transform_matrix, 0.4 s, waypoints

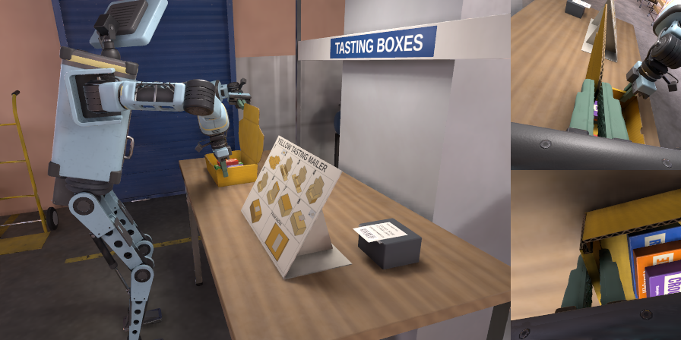R 452 -139 858, 14 0 -99, 0 100 0, 10. L 618 109 1099, -2 -95 -30, -99 -1 11, 6. Base. Camera 178 -1508 1326, 27 91 -31, 95 -30 -4
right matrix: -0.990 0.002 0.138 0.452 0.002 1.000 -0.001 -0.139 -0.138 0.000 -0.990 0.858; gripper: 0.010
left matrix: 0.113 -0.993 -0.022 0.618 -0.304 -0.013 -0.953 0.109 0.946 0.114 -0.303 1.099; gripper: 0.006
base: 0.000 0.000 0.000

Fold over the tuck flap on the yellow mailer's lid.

right matrix: -0.990 0.004 0.141 0.452 0.004 1.000 0.000 -0.139 -0.141 0.001 -0.990 0.855; gripper: 0.000
left matrix: 0.103 -0.995 -0.018 0.617 -0.304 -0.015 -0.952 0.110 0.947 0.103 -0.304 1.098; gripper: 0.000
